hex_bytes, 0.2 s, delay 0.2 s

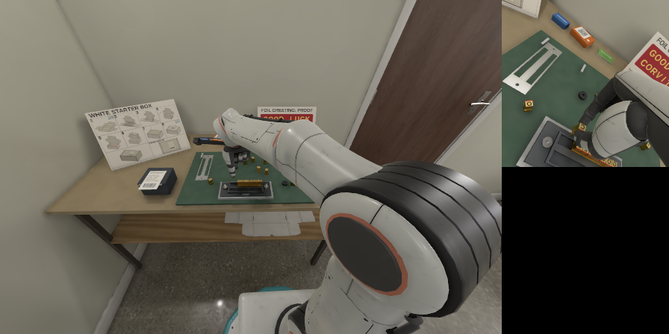R -77 487 553, -1 100 -8, 1 8 100, 0, tips 21 52 176, 23 82 178, 10 63 89, -14 60 80, -31 60 72. Base. Head -3 40. Camera 590, 0 64 77, 100 0 0

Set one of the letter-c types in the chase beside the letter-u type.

7FB80C86D800800800FFF800800800800800800800800800800800800800800800800800800800800
